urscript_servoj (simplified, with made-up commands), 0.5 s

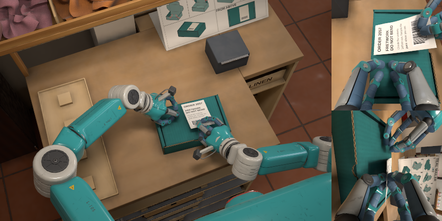R joints 35 17 -61 124 -17 -89 115, 433 -15 103, 87 22 -45, 45 -73 51, 3, tips 0 -8 123, 9 0 122, 0 9 122, -8 0 123. L joints 83 43 -91 81 -50 45 -106, 509 52 86, -5 -63 -77, -75 -48 45, 18, tips 0 13 123, 14 0 123, 0 -18 125, -18 0 125. Torso joints 467. Base. Camera -1 225 1168, 43 -13 -89, -33 -94 -2
right: servoj([0.6126, 0.2993, -1.0641, 2.1600, -0.2916, -1.5552, 2.0038])
right: rq_move(249)
right: set_thumb([0.000, -0.008, 0.123])
right: set_index([0.009, 0.000, 0.122])
right: set_middle([0.000, 0.009, 0.122])
right: set_ring([-0.008, 0.000, 0.123])
left: servoj([1.4533, 0.7460, -1.5846, 1.4176, -0.8790, 0.7805, -1.8469])
left: rq_move(219)
left: set_thumb([0.000, 0.013, 0.123])
left: set_index([0.014, 0.000, 0.123])
left: set_middle([0.000, -0.018, 0.125])
left: set_ring([-0.018, 0.000, 0.125])
set_torso([0.467])
set_base([0.000, 0.000, 0.0000])

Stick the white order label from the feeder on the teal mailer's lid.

right: servoj([0.6066, 0.3011, -1.0677, 2.1593, -0.2975, -1.5514, 2.0067])
right: rq_move(255)
right: set_thumb([0.000, -0.006, 0.123])
right: set_index([0.007, -0.001, 0.121])
right: set_middle([-0.001, 0.007, 0.121])
right: set_ring([-0.006, 0.000, 0.123])
left: servoj([1.4989, 0.6470, -1.5795, 1.3544, -0.8860, 0.7814, -1.7822])
left: rq_move(225)
left: set_thumb([0.000, 0.014, 0.123])
left: set_middle([0.000, -0.015, 0.124])
left: set_ring([-0.015, 0.000, 0.124])
set_base([0.000, 0.000, -0.0001])
